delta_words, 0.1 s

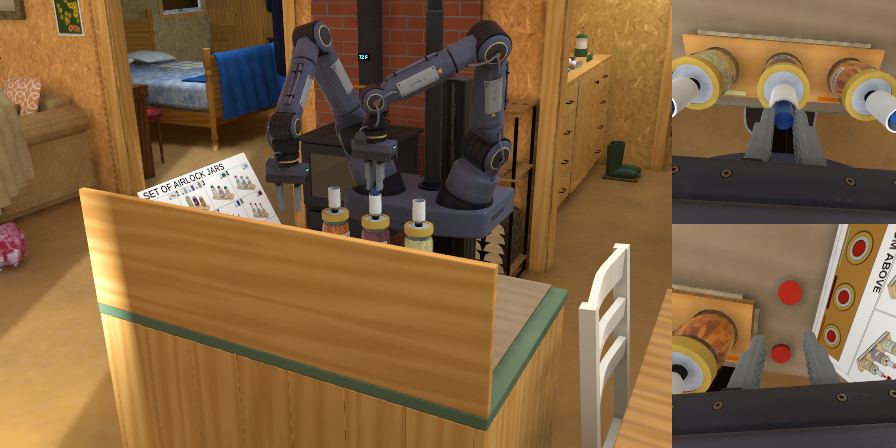R -148 622 1812, 1 100 -1, -96 1 29, 36. L 83 547 1742, 0 100 0, -85 0 52, 18. Base. Camera 783, -1 35 94, 100 3 0

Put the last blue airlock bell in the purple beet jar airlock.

R right 0 L down 11 tipaway 0 close 18 B500500500
